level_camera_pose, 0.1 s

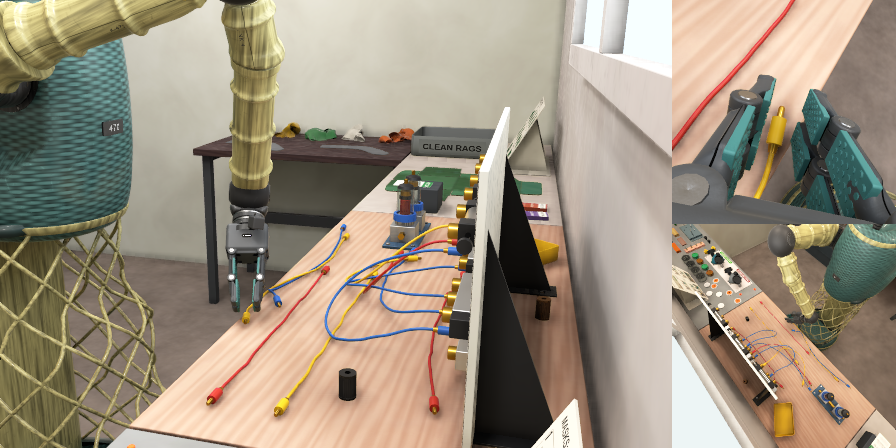R -166 481 1196, 4 71 -70, -100 0 -5, 26. Camera 527, 0 27 96, 100 0 0
R459620549504571430400500495026

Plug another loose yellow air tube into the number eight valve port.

R459624548504572430400500495026
